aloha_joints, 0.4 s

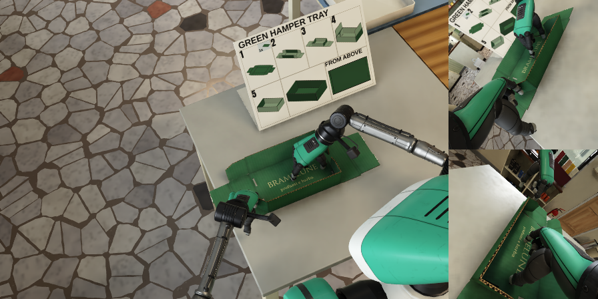R joints 66 21 -59 69 85 -70 -57, 560 -16 16, 1 0 -100, -1 100 0, 57, tips 15 -2 125, 15 95 126, 6 44 75, -10 40 66, -21 39 59. L joints 32 57 -32 118 56 -65 8, 479 197 42, -4 3 -100, -83 56 5, 49, tips 15 -3 124, 15 -89 126, 6 -44 75, -10 -41 66, -21 -39 59. Torso joints 202. Base. Camera -138 341 1327, 55 -10 -83, -35 -93 -12
[0.560, 0.993, -0.561, 2.059, 0.974, -1.135, 0.140, 0.51, 0.015, -0.003, 0.124, 0.015, -0.089, 0.126, 0.006, -0.044, 0.075, -0.010, -0.041, 0.066, -0.021, -0.039, 0.059, 1.155, 0.371, -1.033, 1.197, 1.486, -1.229, -1.003, 0.59, 0.015, -0.002, 0.125, 0.015, 0.095, 0.126, 0.006, 0.044, 0.075, -0.010, 0.040, 0.066, -0.021, 0.039, 0.059, 0.202, 0.000, 0.000, 0.000]

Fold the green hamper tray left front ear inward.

[0.663, 0.802, -0.661, 2.019, 0.780, -1.248, 0.291, 0.52, 0.015, -0.003, 0.124, 0.015, -0.092, 0.125, 0.006, -0.044, 0.074, -0.010, -0.041, 0.066, -0.022, -0.039, 0.060, 1.154, 0.359, -1.048, 1.176, 1.470, -1.223, -1.001, 0.42, 0.015, 0.013, 0.126, 0.015, 0.081, 0.127, 0.006, 0.044, 0.072, -0.010, 0.040, 0.063, -0.021, 0.039, 0.056, 0.202, 0.000, 0.000, 0.000]
